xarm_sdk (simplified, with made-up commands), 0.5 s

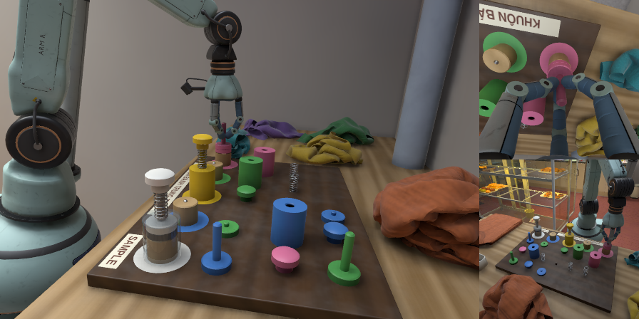R 349 120 104, 4 3 -100, 50 87 5, 4, tips 0 -9 145, 10 6 145, -9 6 145. Base. Camera 368 -687 297, 3 95 -31, 100 -2 4
arm.set_servo_cartesian([348.6, 119.6, 104.1, 177.3, 1.0, 150.0])
arm.set_gripper_position(27)
arm.move_thumb(0.0, -8.5, 144.5)
arm.move_index(10.2, 6.1, 144.8)
arm.move_middle(-8.7, 5.5, 145.4)
base.move(0.0, 0.0, 0.0)

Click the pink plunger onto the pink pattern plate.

arm.set_servo_cartesian([348.5, 119.6, 85.9, 177.4, 0.5, 150.0])
arm.set_gripper_position(167)
arm.move_thumb(0.0, 15.1, 127.9)
arm.move_index(-21.2, -12.8, 117.1)
arm.move_middle(23.5, -13.7, 116.5)
base.move(-0.1, 0.0, 0.0)
